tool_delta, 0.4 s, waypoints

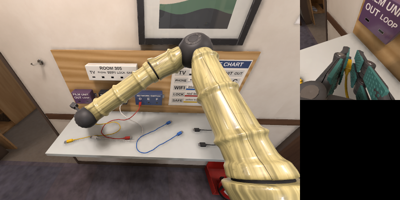R -380 472 489, -54 58 62, 76 0 65, 14. Head -7 36. Camera 572, 0 59 81, 100 0 0

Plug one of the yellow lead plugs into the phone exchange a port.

R499546463456509528486
